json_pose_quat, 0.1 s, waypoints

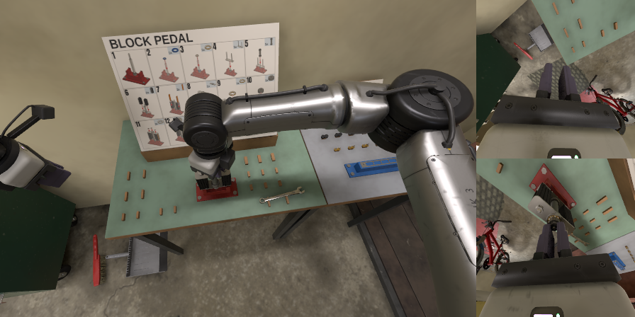R 463 10 152, 0 -1 -100, 83 -56 0, 9. L 470 344 202, 13 -11 -98, -65 -76 0, 15. Base. Head -8 60. Camera 226 -10 605, 49 -7 -87, -14 -99 0
{"right": {"position": [0.463, 0.010, 0.152], "rotation": [0.003, 0.883, 0.469, -0.002], "gripper": 0.009}, "left": {"position": [0.470, 0.344, 0.202], "rotation": [0.031, 0.936, -0.342, 0.081], "gripper": 0.015}, "base": [0.000, 0.000, 0.000], "head": [-0.144, 1.049]}

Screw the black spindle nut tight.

{"right": {"position": [0.463, 0.015, 0.152], "rotation": [-0.001, 0.945, 0.326, 0.000], "gripper": 0.007}, "left": {"position": [0.470, 0.345, 0.203], "rotation": [0.029, 0.934, -0.345, 0.082]}, "base": [0.000, 0.000, 0.001]}
